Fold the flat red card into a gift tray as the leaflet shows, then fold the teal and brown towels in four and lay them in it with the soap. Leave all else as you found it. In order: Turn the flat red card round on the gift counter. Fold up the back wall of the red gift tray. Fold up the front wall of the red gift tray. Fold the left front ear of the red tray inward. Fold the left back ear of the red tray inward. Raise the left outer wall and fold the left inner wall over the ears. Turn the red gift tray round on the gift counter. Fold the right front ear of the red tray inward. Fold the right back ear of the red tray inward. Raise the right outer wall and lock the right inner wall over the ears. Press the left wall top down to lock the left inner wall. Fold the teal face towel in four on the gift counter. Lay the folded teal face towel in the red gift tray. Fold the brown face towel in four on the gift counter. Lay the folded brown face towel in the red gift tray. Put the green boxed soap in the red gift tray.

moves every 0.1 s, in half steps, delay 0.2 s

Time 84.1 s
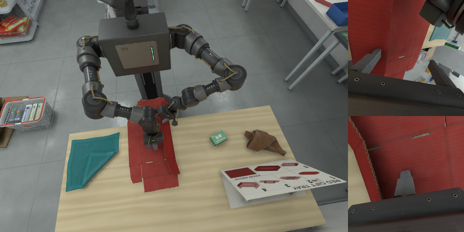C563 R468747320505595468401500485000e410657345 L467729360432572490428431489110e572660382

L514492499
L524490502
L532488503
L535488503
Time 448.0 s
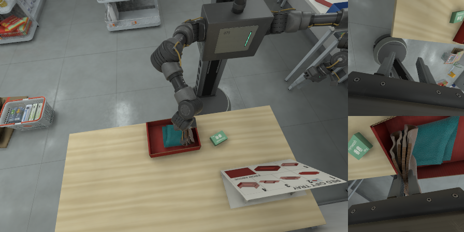C563 R514712341517595526402520491011e490624382 L671696394453588493413453488050e737632452

R479520499497496472500e452542509
R480522497496496475500e463536508
R479522499496498478500e469532509
R478522497497498480500e475530507
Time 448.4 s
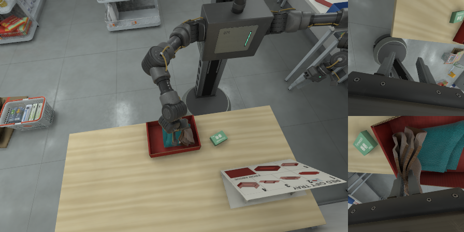C563 R510717340536590525409539489011e478633385 L670696394453588493413453488050e737632452

R475522497497496482500e478530504
R475524497493496485500e479532506
R475524497493498488500e478532507
R473526498494498489500
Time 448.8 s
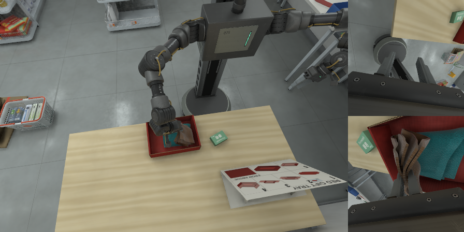C563 R505721339547585523415551485011e473639386 L671696394453588493413453488050e737632452

R473526498491496492500
R476526498491496494500
R478526497490496497500
R476526498490496497500
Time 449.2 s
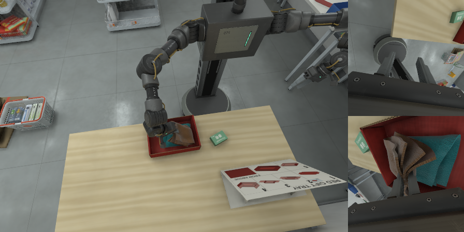C563 R499728339553583519420556480011e468646388 L671696394453588493413453488050e737632452

R478524497
R482522499496498498500
R486520498
R489518498
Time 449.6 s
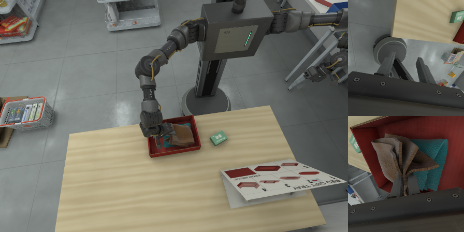C563 R494732338554583517421556476011e466649389 L670696394453588493413453488050e737632452

R493514500
R496512501
R494508499
R497504500
